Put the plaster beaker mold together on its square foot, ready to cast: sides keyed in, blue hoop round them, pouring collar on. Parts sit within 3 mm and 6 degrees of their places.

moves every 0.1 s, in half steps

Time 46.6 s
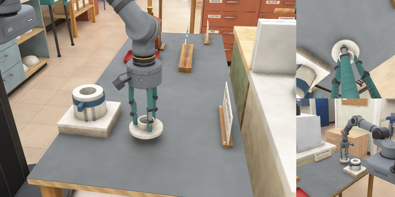C530 R496628436501600499598499481053e453514452

R463398517
R444400527
R424414540
R407434548
R398450552
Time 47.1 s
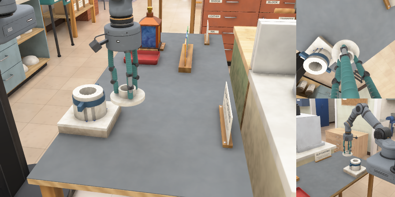C530 R480601444502600499598498481053e438486458

R392462554
R390470555
R398482552
R411502546
R437518532e478494507
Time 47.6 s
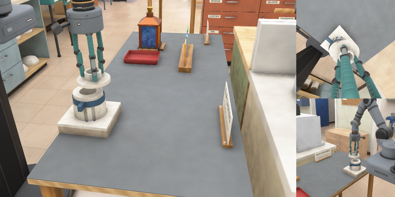C530 R452595458502600499598498481053e420472465

R469526515
R491524504
R498516501
R500508500
hold
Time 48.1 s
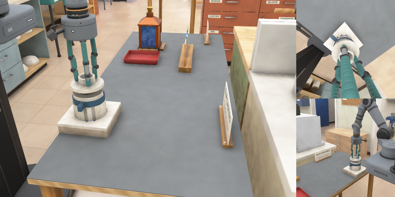C530 R448601460500600500598500481053e422474464

hold
hold
R500502500
R500504500
R498506501
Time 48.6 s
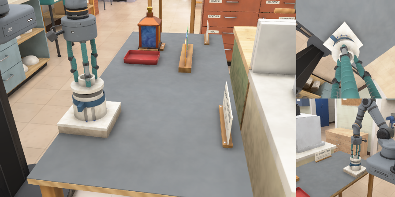C530 R448601460500600500598500481053e422474464

R498508501
R498510501
R500510500
R500508500
R500508500
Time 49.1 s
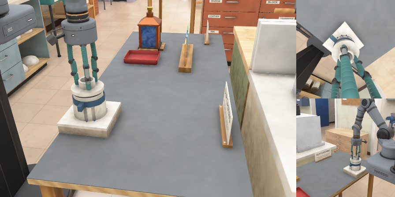C530 R448604460500600500598500481053e424476464

R500508500
R500508500
hold
R500498500
hold
R500500500
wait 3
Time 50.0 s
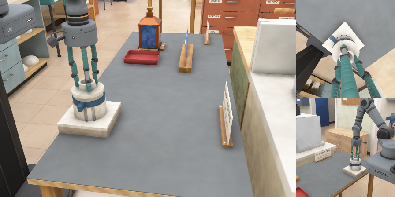C530 R448605460500600500598500481053e426477464

R500498500500500500519
hold
R500496500
R500484500
R498466501
